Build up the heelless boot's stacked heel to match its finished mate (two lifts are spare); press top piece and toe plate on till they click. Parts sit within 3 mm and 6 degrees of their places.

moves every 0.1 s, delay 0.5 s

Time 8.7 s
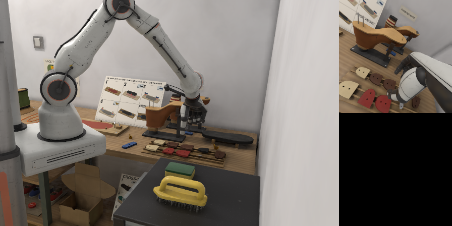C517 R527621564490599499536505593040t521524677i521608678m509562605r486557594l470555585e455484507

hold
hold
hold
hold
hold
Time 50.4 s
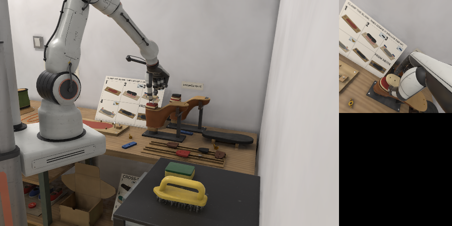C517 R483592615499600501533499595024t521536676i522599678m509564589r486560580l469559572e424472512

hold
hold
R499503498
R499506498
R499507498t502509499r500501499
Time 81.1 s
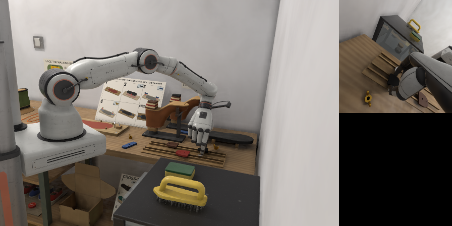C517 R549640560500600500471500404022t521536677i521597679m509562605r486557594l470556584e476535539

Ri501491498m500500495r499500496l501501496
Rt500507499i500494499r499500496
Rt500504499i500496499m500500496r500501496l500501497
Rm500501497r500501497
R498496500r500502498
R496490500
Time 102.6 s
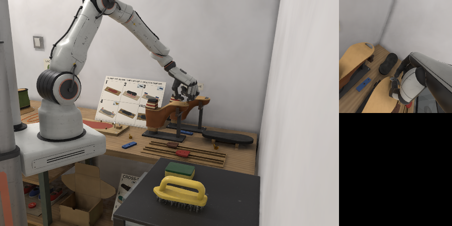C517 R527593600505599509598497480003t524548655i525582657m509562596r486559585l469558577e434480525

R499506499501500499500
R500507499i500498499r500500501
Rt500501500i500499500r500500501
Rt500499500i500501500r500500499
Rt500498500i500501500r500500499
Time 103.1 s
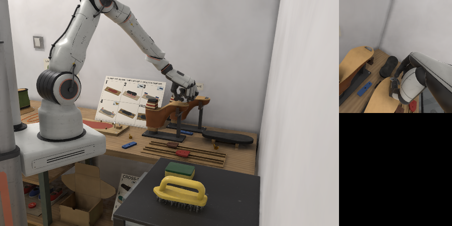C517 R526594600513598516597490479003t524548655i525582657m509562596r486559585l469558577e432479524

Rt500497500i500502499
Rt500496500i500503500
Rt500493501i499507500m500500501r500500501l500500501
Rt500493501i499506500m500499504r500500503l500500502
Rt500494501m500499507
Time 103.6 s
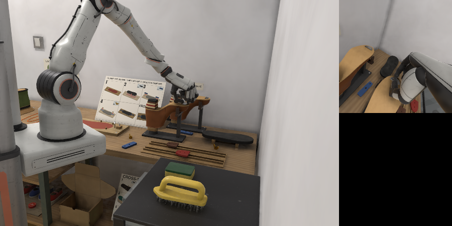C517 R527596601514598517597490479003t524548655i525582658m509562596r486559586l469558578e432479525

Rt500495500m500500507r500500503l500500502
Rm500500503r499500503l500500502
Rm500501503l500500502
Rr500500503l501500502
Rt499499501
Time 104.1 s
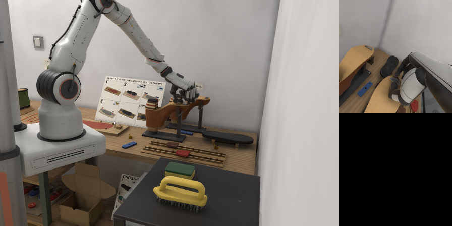C517 R527596601514598517597490479012t525542655i525590657m509562599r486559587l469558579e432479525

Rt499500502r500499502l501499501
Rr500499502l500499501
R500498499499501501500t499501501l500499501
R500496499497502503500t499501501r500499502l501499501
R500495499494504505500l501499501
R499495499492505508500t500503500l501499501
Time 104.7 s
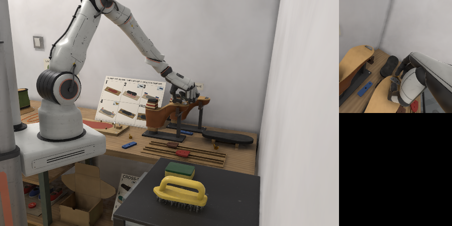C517 R527596601513598517597490479016t524539654i524591657m509562605r486559592l469557582e432479525

R499497500492505509500t501503499
R500499500492504508500
R500499500495503505500
hold
R499499498
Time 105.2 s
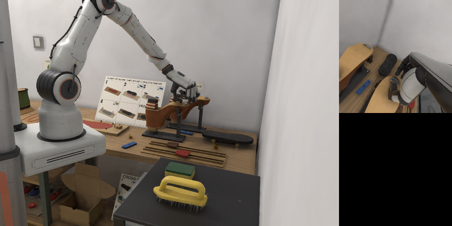C517 R526595600506599508597496474014t524541656i524591657m509562605r486557594l470555584e434481527

Rt500501500i500496499
Rt500504500i501494499
R500499499
Rt500504500i501495500
Ri500496500
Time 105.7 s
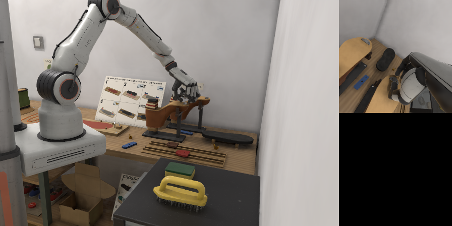C517 R526595600499600501595502470012t524543655i524591657m509562605r486557594l470555584e437484531

Rt500502500i500495500
Rt500503500i500495500
Rt500504500i501495500
Rt500504500i501495500
Rt500504500i501495500
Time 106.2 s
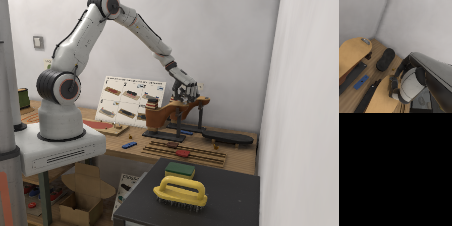C517 R526595600499600501595502470004t524548655i526583657m509562605r486557594l470555584e437484531

Rt500504500i500496500
Rt500504500
Rt500504500
R500502499t500505500
R500505499t500501499i500497499r500500499
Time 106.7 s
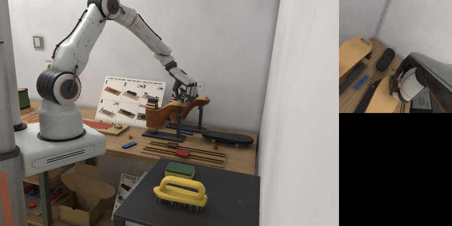C517 R526595600499600501595502470000t524553655i527576657m509562605r486557594l470555584e437484531

R499507499t500502498m500500496r500500496l500501497
R499509499t501502498i501496498m500499495l501500496
R498511499t501503499i501496499r500500496l501501496
R498513498m500500495r500500496l501501496
R498515499m500500495r500500496
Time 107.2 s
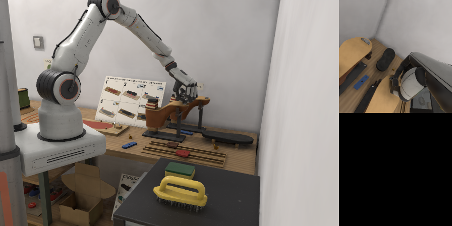C517 R526596600499600501595501470000t524557655i526575657m509562605r486557594l470555584e437485531

R498517499r500501496l500501497
R498517499m500500496r500501496l500501497
Rm500501496r500501496l500501497
hold
Rm500501498r499502498l500501498
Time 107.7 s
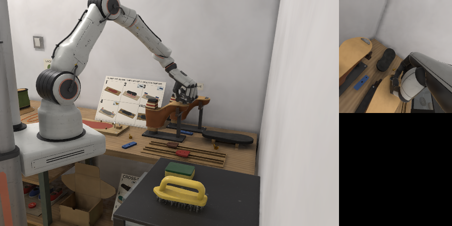C517 R526597600500600502595501470000t524556653i527573655m509562598r486557588l470557578e437485531

hold
hold
R498512499499500501500
R498507498
R498501499499500500500
R499495499r500501499
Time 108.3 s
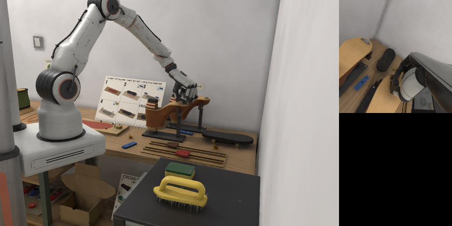C517 R526597600500600503595501470000t524556653i527573654m510563592r486559582l469559574e437485531

R499486498501500500500t499496503i498506503m500500503r500500502l501499502
R498477497502500498500t498482508i496521508m500497506r501497505l500500504
R496476496504500496500t499471510i495531509m499499511r500498509l500498505
R494479495506500493500t497475508i496527508r500500506l501496506
R494483492509500491500t498485504m499501507r500501505l501497505
R492483490511500489500i499505501r500500503l501499505
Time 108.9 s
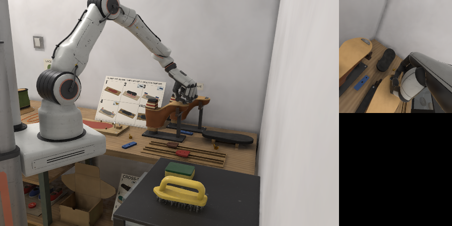C517 R526596600500600502595501470000t525556655i527573656m510563592r486559582l469559574e437484531

R489485489511500488500m500500502l501500502
R487486488511500488500r500499502l500500502
R486488486512500488500
R486490485512500488500l500501501
R486492486511501488500
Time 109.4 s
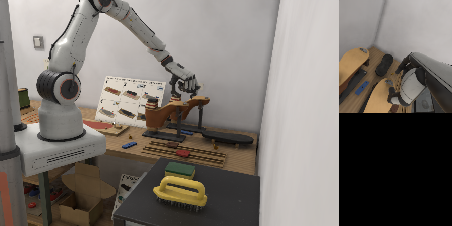C517 R524585599510599512595494470035t522528665i522606667m509562603r486558591l470555581e430477522

R486493486511501489500
R486494486510500491500
R486495486508500492500
R488496488505500495500
R491497490502500498500
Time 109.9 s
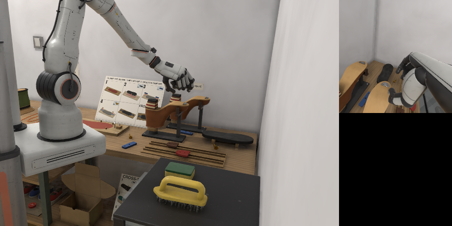C517 R518577593534588534591477467037t521526666i521607667m509562605r486557594l470555584e417470507

R496498494
R499500498500501500500
hold
R500499499500500500500
hold
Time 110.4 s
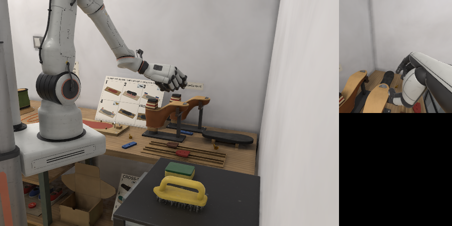C517 R511574587546576546588469463037t521526666i521607667m509562605r486557594l470556585e412468500

hold
hold
hold
hold
hold
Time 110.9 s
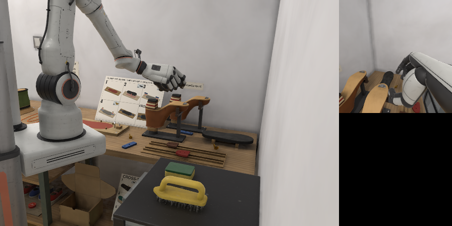C517 R510573586547576545587469462037t521526666i521607667m509562605r486557594l470556585e412468500

hold
hold
hold
hold
hold
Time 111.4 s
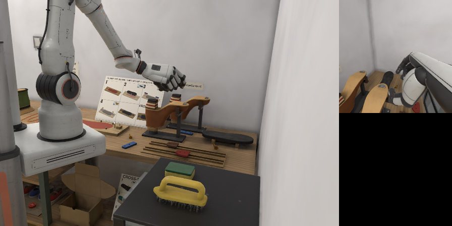C517 R510573586547576545587469462037t521526666i521607667m509562605r486557594l470556585e412468500

hold
hold
hold
hold
hold
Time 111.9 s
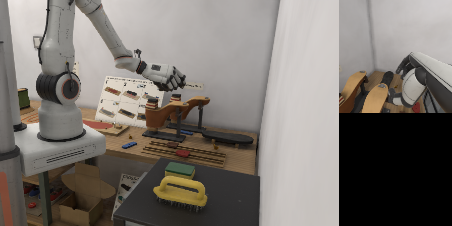C517 R510573586547576545587469462037t521526666i521607667m509562605r486557594l470556585e412468500

done
